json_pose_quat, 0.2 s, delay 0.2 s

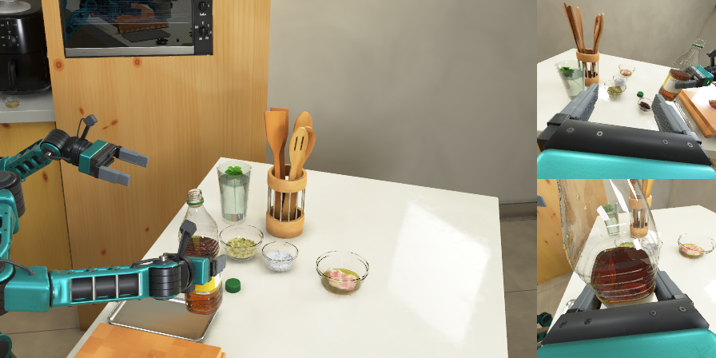R 270 -578 1048, 87 30 -39, 36 -93 9, 77. L 394 -261 1113, 34 -93 -17, -94 -34 0, 94. Camera -664 -1375 1877, 73 50 -46, 58 -82 3
{"right": {"position": [0.270, -0.578, 1.048], "rotation": [0.063, -0.814, -0.179, -0.549], "gripper": 0.077}, "left": {"position": [0.394, -0.261, 1.113], "rotation": [0.369, 0.628, -0.439, 0.526], "gripper": 0.094}}

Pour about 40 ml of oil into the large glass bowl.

{"right": {"position": [0.241, -0.534, 1.054], "rotation": [0.168, -0.784, -0.277, -0.530], "gripper": 0.067}}
